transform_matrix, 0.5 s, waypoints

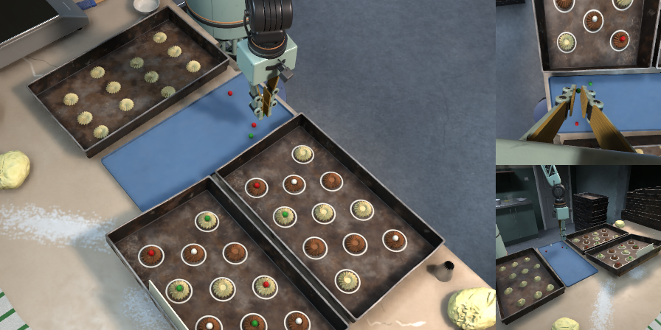R 298 -566 962, -2 1 -100, -67 -74 0, 13. Base. Camera 534 -1454 2111, -16 52 -84, 95 31 1
matrix: 0.742 -0.670 -0.016 0.298 -0.670 -0.742 0.008 -0.566 -0.017 0.005 -1.000 0.962; gripper: 0.013
base: 0.000 0.000 0.000

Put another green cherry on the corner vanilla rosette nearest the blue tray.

matrix: 0.742 -0.670 0.000 0.404 -0.670 -0.742 0.004 -0.602 -0.002 -0.003 -1.000 0.948; gripper: 0.012
